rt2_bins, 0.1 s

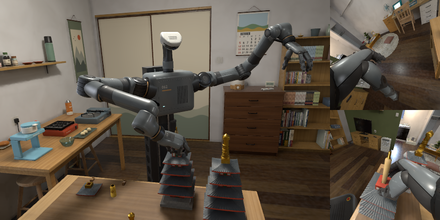R 481 -191 248, -37 30 -88, 63 78 0, 34, tips 17 22 123, 26 73 125, 6 73 124, -14 43 56. L 496 504 545, 0 -1 -100, -100 0 0, 96, tips 17 13 122, 29 -106 123, 6 -107 125, -18 -107 121. Base. Camera 1241 -606 681, -87 42 -28, 44 90 -4

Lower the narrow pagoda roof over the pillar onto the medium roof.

0 128 128 129 128 128 128 200 126 115 131 129 134 130 128 134 130 128 128 128 128 128 128 128 128 128 0 128 128 128 128 128 128 128 128 128 128 128 128 128 128 128
